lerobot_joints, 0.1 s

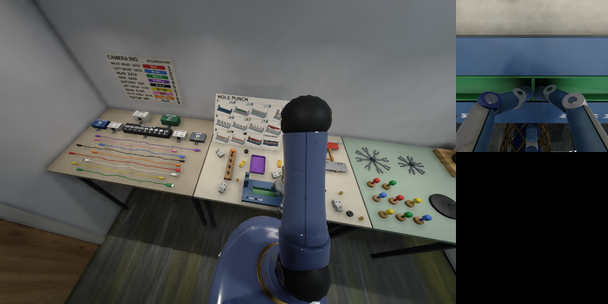R joints -17 40 -25 131 45 22 74, 375 -30 22, -7 0 -100, -49 -87 3, 40, tips 0 -7 145, 7 6 146, -58 33 146. Torso joints 573. Base. Camera 14 164 790, 61 11 -79, 18 -98 0
{"j1.pos": -17.1, "j2.pos": 39.6, "j3.pos": -24.6, "j4.pos": 131.2, "j5.pos": 44.8, "j6.pos": 21.9, "j7.pos": 73.6, "grip.pos": 28, "thumb_x.pos": 0.0, "thumb_y.pos": -7.1, "thumb_z.pos": 145.5, "index_x.pos": 6.6, "index_y.pos": 6.3, "index_z.pos": 145.8, "middle_x.pos": -58.4, "middle_y.pos": 33.1, "middle_z.pos": 146.4, "t1.pos": 572.5, "forward.pos": 0.0, "left.pos": 0.0, "turn_left.pos": 0.0}

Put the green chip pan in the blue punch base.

{"j1.pos": -17.2, "j2.pos": 39.6, "j3.pos": -24.7, "j4.pos": 131.1, "j5.pos": 44.7, "j6.pos": 22.0, "j7.pos": 73.6, "grip.pos": 29, "thumb_x.pos": 0.0, "thumb_y.pos": -8.4, "thumb_z.pos": 145.5, "index_x.pos": 7.7, "index_y.pos": 6.8, "index_z.pos": 145.9, "middle_x.pos": -59.9, "middle_y.pos": 33.6, "middle_z.pos": 146.4, "t1.pos": 572.5, "forward.pos": 0.1, "left.pos": 0.2, "turn_left.pos": 0.0}
